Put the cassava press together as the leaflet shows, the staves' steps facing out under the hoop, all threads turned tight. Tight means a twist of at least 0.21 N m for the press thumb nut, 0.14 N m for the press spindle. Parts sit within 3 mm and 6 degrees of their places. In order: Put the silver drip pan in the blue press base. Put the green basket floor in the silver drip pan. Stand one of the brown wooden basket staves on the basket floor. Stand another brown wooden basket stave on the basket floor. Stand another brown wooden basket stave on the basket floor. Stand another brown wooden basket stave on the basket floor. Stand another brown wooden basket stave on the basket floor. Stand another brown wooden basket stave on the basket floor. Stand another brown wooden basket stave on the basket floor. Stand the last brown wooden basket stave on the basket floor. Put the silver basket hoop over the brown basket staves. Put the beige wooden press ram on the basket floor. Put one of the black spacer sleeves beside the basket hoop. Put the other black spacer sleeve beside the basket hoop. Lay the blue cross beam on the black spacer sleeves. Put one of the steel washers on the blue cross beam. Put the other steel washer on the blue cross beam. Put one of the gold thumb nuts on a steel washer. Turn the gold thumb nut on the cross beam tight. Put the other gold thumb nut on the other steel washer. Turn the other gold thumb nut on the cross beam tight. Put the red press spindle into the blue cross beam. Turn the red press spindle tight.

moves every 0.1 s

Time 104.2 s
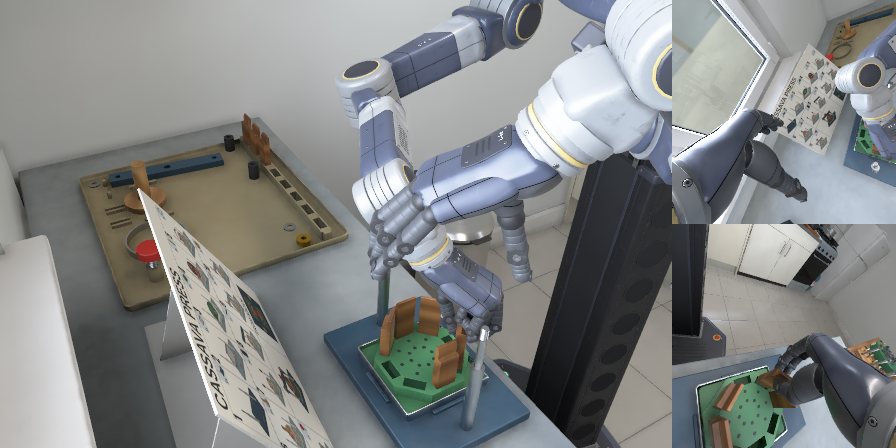C537 R539649397500600500596500471009t515533624i523557625m506557625r490543556l478542551e509598477 L521583352500600500598500478096t515512623i521394624m504394625r487393622l472396602e599586342

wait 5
R501499502
hold
hold
R501501502499499501500
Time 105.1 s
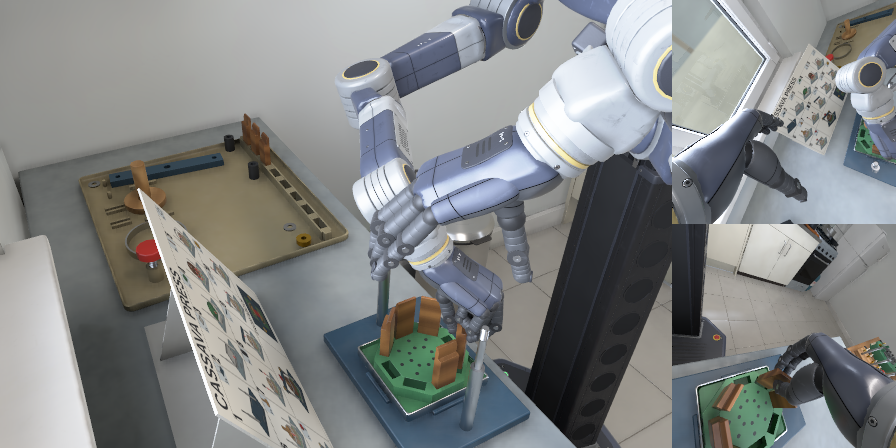C537 R539649397500600500596500471009t515533624i523557625m506557625r490543556l478542551e508598477 L521583352500600500598500478096t515512623i521394624m504394625r487393622l472396602e599586342

R502501503
R502501503499499502500
R502502502498498502500
R501504502
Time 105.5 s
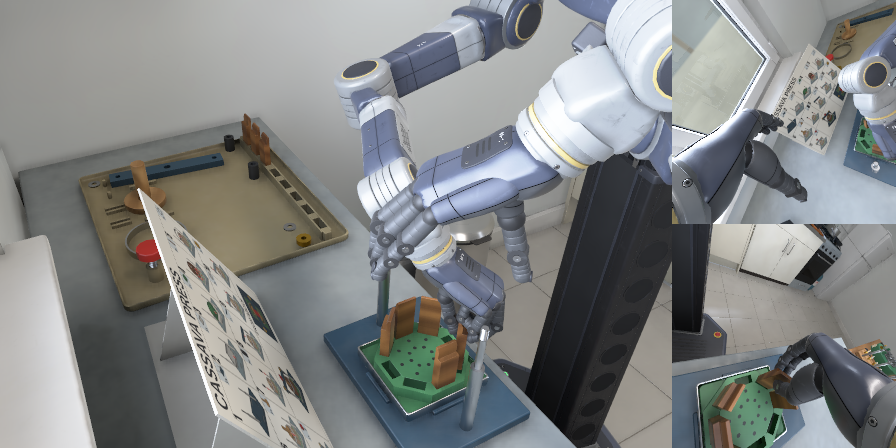C537 R540650397497600498596502473009t515533624i523557625m506557625r490543556l478542551e508599478 L521583352500600500598500478096t515512623i521394624m504394625r487393622l472396602e599586342

R501505502
R501506501
R501508501
R501509501
